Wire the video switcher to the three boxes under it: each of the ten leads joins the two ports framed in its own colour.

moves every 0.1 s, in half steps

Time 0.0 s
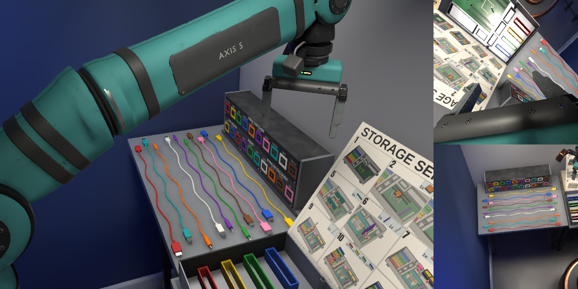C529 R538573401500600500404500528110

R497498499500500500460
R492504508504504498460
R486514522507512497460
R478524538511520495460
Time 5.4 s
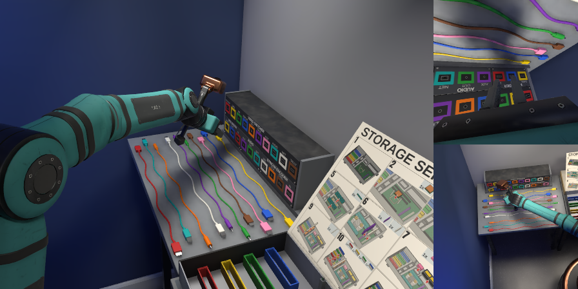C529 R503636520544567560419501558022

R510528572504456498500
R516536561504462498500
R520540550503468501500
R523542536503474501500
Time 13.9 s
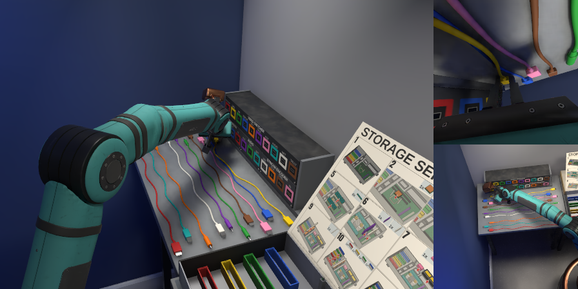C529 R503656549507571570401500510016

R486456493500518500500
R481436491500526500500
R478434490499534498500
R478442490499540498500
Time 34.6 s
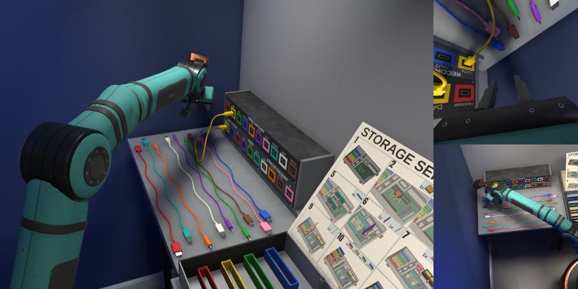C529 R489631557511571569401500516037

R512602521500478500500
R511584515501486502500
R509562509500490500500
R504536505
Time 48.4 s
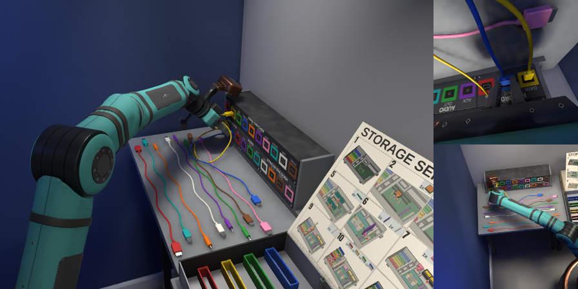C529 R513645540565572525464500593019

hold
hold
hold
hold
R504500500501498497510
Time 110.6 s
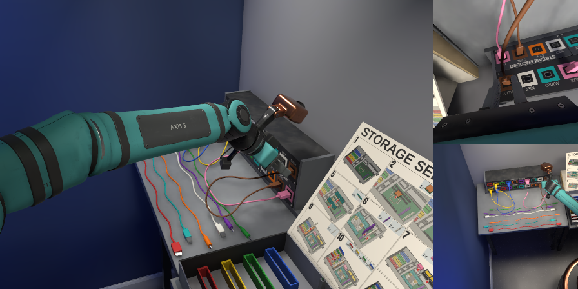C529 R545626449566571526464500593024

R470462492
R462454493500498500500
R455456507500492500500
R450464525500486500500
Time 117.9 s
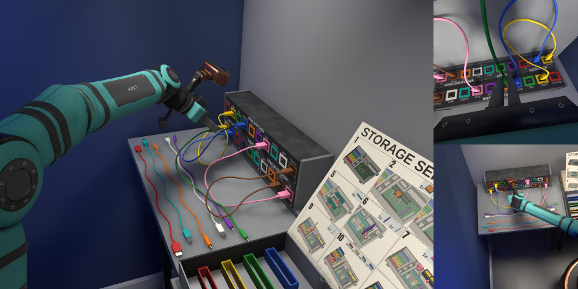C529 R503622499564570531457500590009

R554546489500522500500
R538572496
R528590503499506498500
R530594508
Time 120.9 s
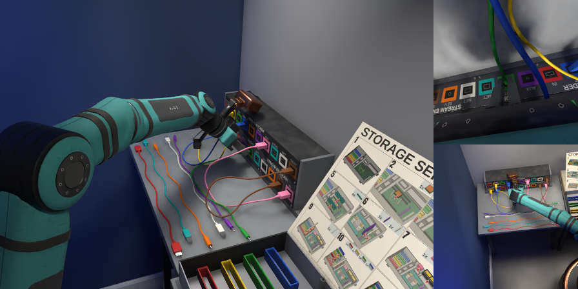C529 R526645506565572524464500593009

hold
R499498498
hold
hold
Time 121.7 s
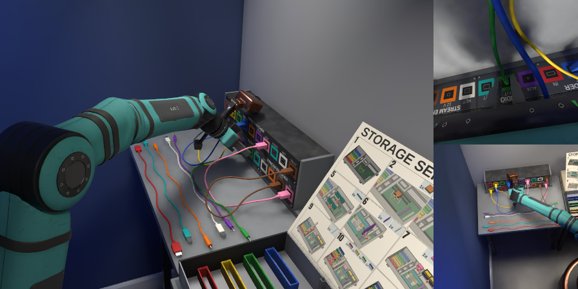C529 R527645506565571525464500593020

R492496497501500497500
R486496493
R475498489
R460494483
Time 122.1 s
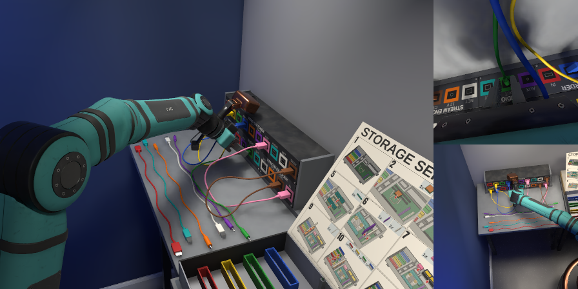C529 R524645505566571526464500593020

R438486475
R426470472
R423448471
R438424475
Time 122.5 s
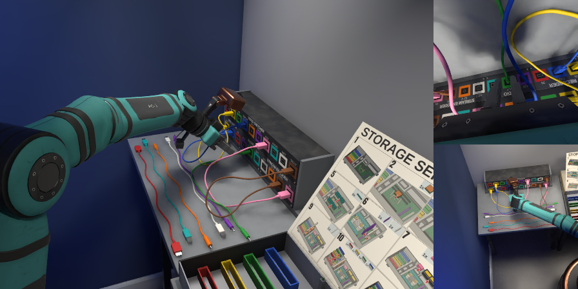C529 R513641501566570526464500593020

R460402483
R479392487501502502500
R493396485501506502500
R499416474500512500500
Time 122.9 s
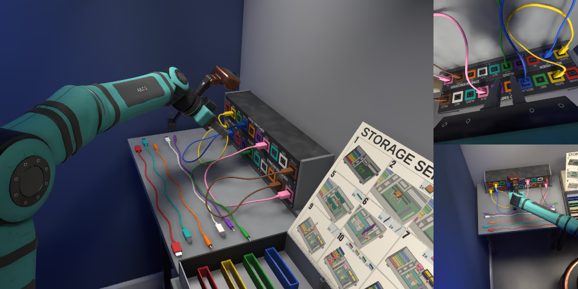C529 R508623498566571525466499594020

R504438459500520500500
R507462442500528500500
R511482427500536500500
R515496417499542498500
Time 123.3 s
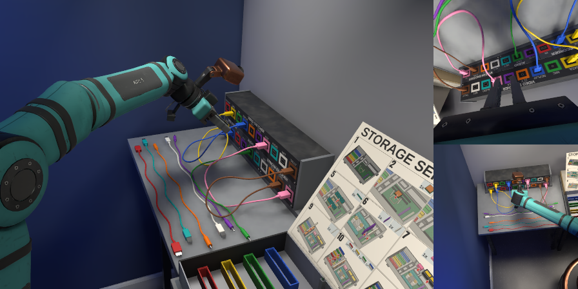C529 R510617488569571514482499598020

R517504409499546498500
R516508408498548501500
R515508406498550501500
R515508406498550501500
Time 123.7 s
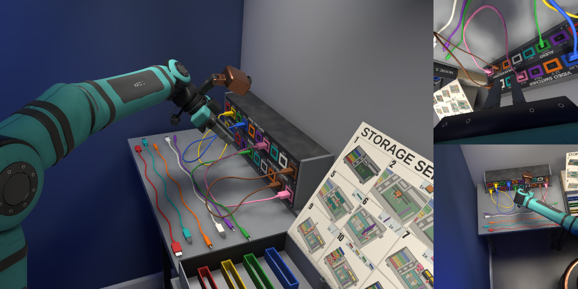C529 R513618473570571493510499599020

R515510406499548498500
R515510406499548498500
R515510406500548500500
R515510406498550501500
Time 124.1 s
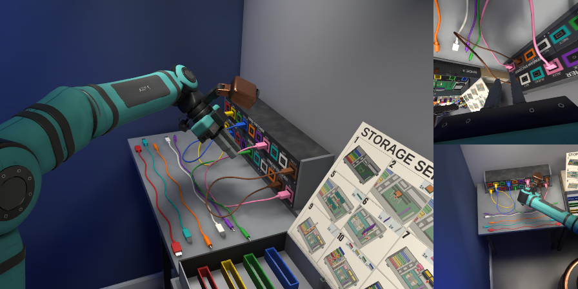C529 R515620459567571477534499594020

R513510407498550501500
R513510407498550501500
R514510408498548501500
R514514408498548501500
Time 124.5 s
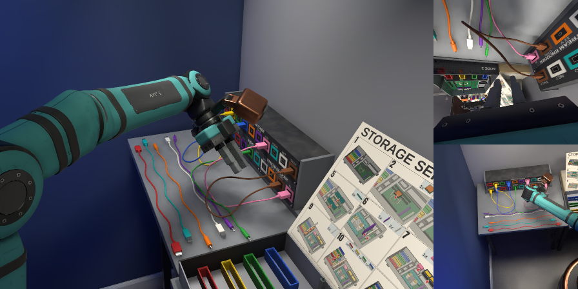C529 R518622441555571457562499578020

R513524411498548501500
R511542416500548500500
R510566425499546498500
R509586441500542500500
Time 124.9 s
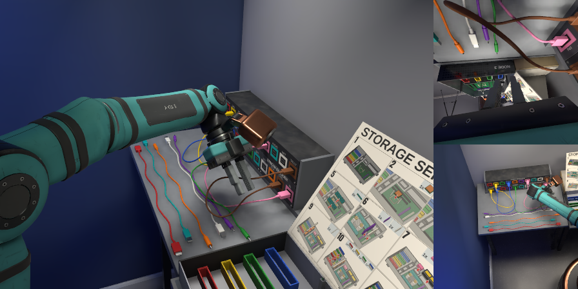C529 R520631428542571443581499558020

R507598462498532501500
R504596479498524501500
R500580489498516501500
R499556494500510500500
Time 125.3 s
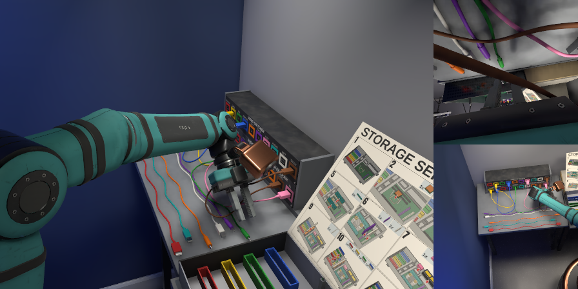C529 R521645424533571438588500547020

R498528496
hold
hold
hold
R497508499
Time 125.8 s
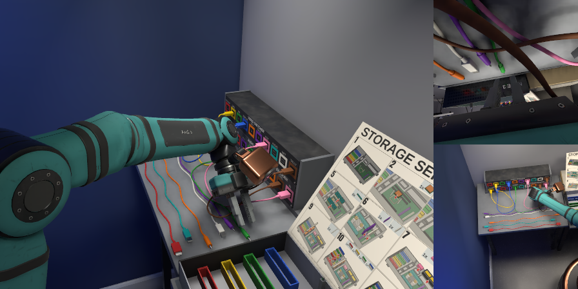C529 R521649424532571437589500545020

R495518498500502500500
R495530498
R497532499
R497528499
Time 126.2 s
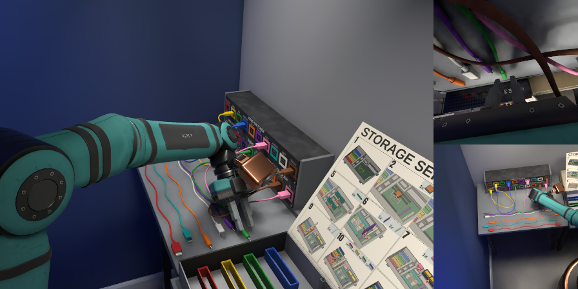C529 R521653424531571437590500544020

R497520499
R497512499
hold
hold
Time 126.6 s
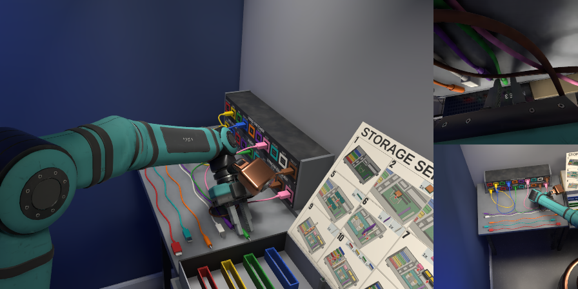C529 R521656424531571437590500544020

R499500498500500500480
hold
hold
hold
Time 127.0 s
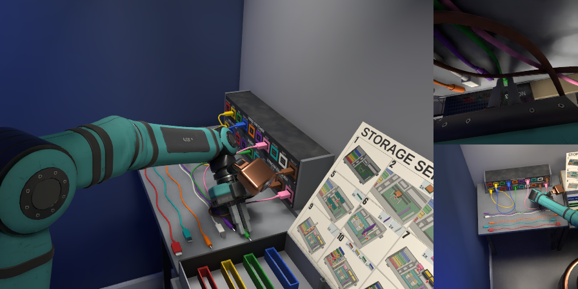C529 R520656424531571437590500544010

R499496498
R501480497500498500500
R500458496500494500500
R491430491500490500500
R478412490500484500500
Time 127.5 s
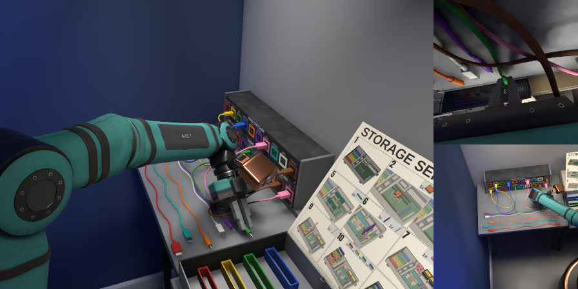C529 R521651423533571437588500547009

R452406491500476500500
R426412496500468500500
R402432506499462498500
R389452521502458499500
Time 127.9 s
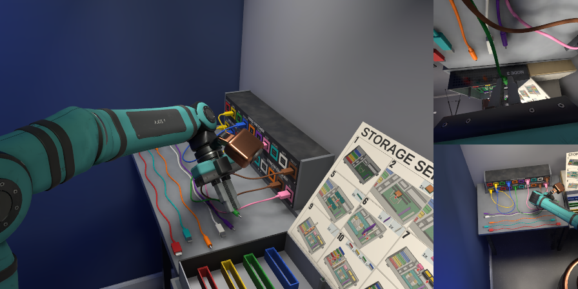C529 R510636423543571444579500561009

R389472541500456500500
R396480557500454500500
R416486577500454500500
R436484597503454501500
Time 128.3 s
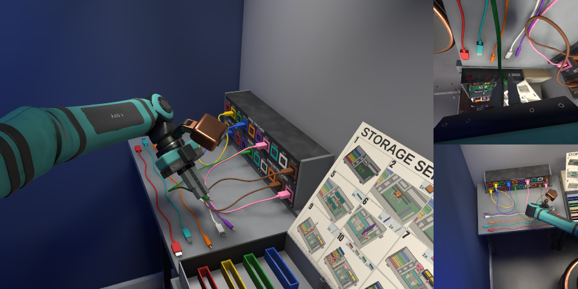C529 R492632432557570457560500580009

R461482614501456502500
R478480628501456502500
R491480633501456502500
R498478637502456499500
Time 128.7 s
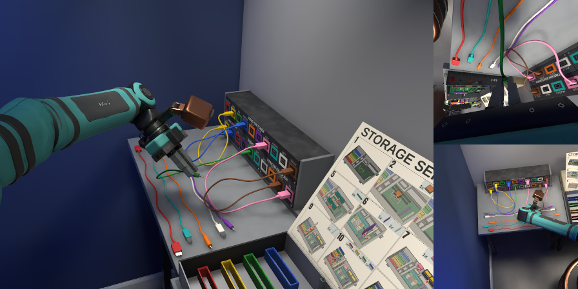C529 R487629452565571473537501593009

R502478637502456499500
R503478639502456499500
R509478638502456499500
R515478638502458499500
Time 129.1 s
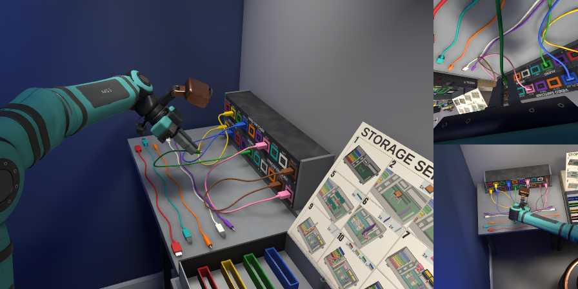C529 R487626476570571491512501599009

R522476637503458501500
R527476635503458501500
R537478632502458499500
R544480629502458499500
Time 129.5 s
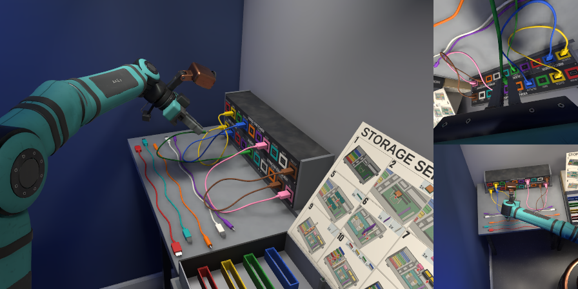C529 R491622499570571508488501599009

R552484621502462499500
R554490612502466499500
R554504587502474499500
R554518563503482501500
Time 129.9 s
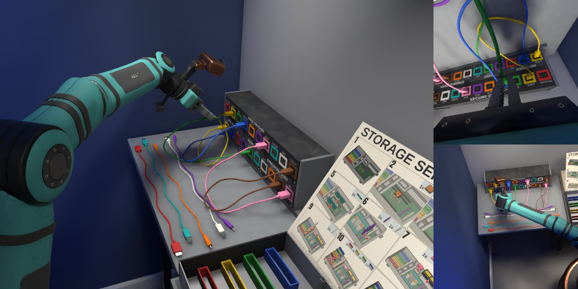C529 R499621519567571522468501595009

R558528542
R559532529
R555524521502500499500
R546512515
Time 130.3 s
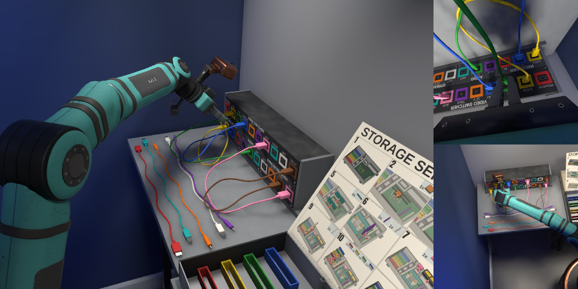C529 R509626525566571525464500593009

R528502509
hold
hold
hold
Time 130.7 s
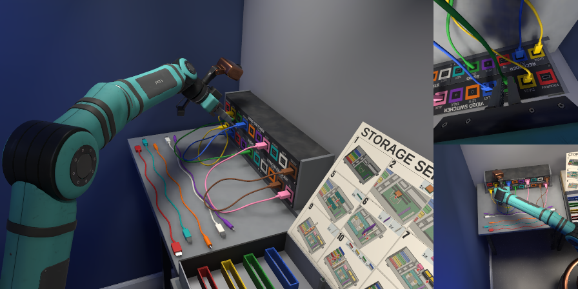C529 R512627527566571526464500593009

hold
R502496499
R506496499
R509496500
R512498501
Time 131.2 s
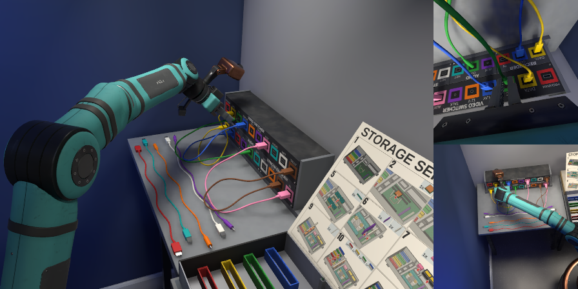C529 R513626527566571525464500593009

R512498501
R510498502
R510496502
R512498503
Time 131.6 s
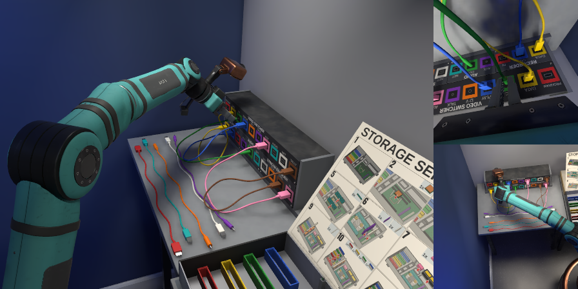C529 R515626527566571526464500593009

R512498503
R515498504
R515498504
R518498505
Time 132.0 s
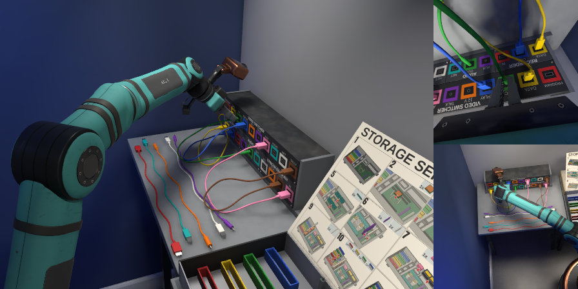C529 R516626528565571525464500593009

R518498505
R518498505
R518498505
R523500507
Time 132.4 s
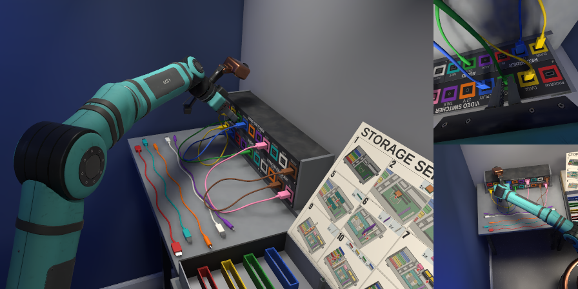C529 R517626528565572525464500593009

R501498497502500499500
hold
R499498498
R504498498501500497500
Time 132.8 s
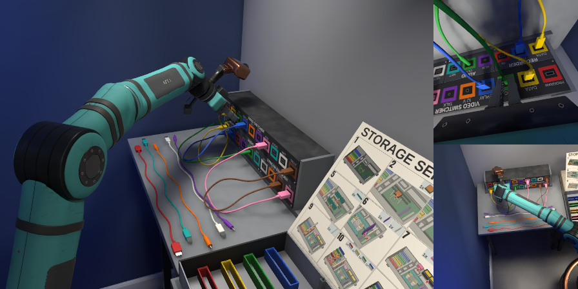C529 R517626528565572525464500593009

R504498498
hold
hold
hold
R502498499501500497511
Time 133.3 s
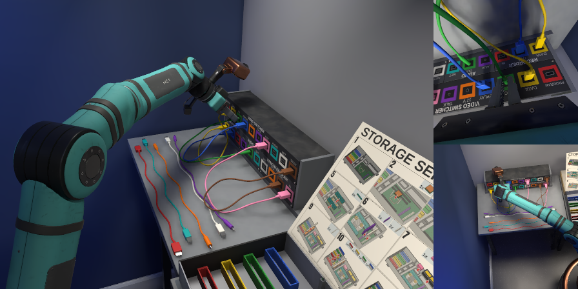C529 R517626528565571525464500593009

R501498497
R498498496
R491496495
R484484494
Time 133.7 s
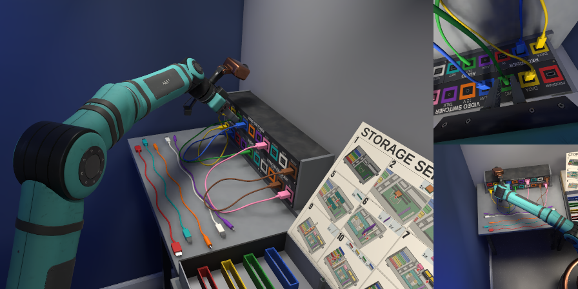C529 R517627528566571525464500593020

R478472490
R466458489500496500500
R456450489500492500500
R446456498500482500500
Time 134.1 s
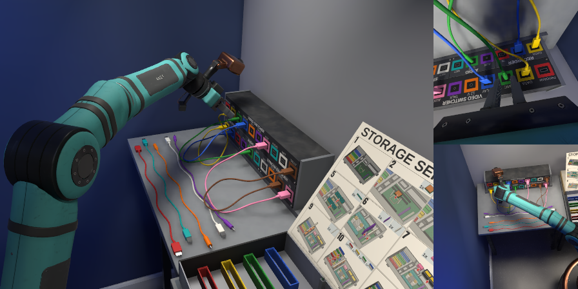C529 R513622527566571526463500593020

R440470507500472500500
R437484517500462500500
R437494521500456500500
R437500526500454500500
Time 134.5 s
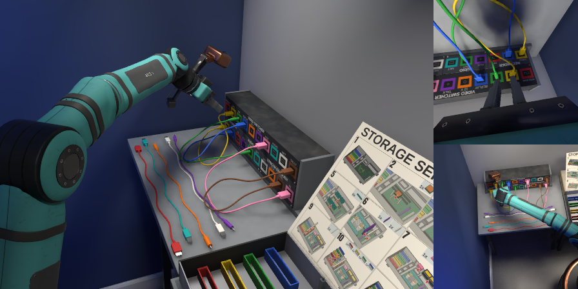C529 R502618529559571538445501583020

R439500525503454501500
R440504527503452501500
R440504527501452502500
R440504527501452502500
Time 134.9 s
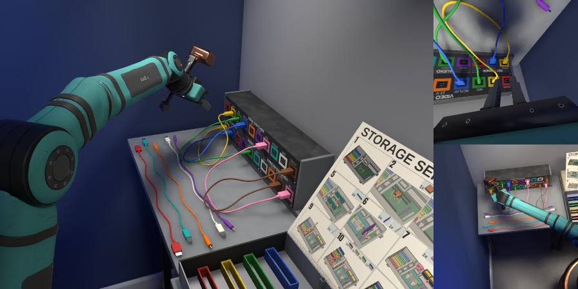C529 R491619534546571554424501565020

R440504527501452502500
R442504526501452502500
R442508526500454500500
R442512526500454500500
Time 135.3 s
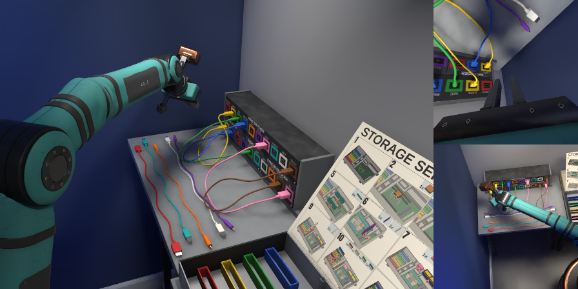C529 R481620539530571564409501541020

R440518527501452502500
R442524526501452502500
R446536526501452502500
R452560526501454502500
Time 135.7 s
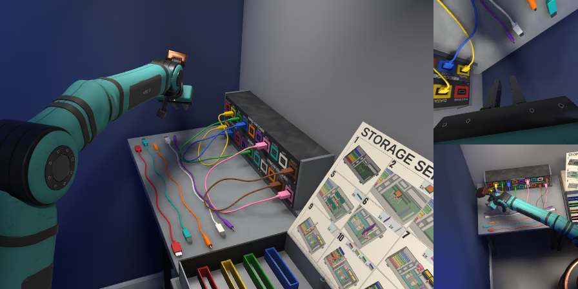C529 R471624544511571570401501515020

R461584526501458502500
R475598522501468502500
R486600517501476502500
R492584512500484500500
